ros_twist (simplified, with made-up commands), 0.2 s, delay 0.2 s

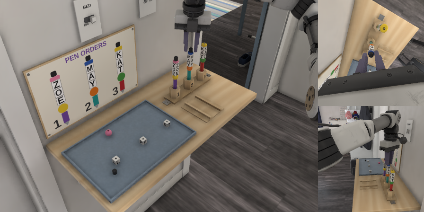R 699 -37 173, 0 0 -100, -81 -58 0, 21. Camera 170 684 670, 52 -56 -65, -73 -68 -1

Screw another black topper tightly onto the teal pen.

twist: {linear: {x: 0.000, y: 0.000, z: 0.001}, angular: {x: 0.01, y: 0.00, z: 2.18}}
gripper: {position: 0.021}
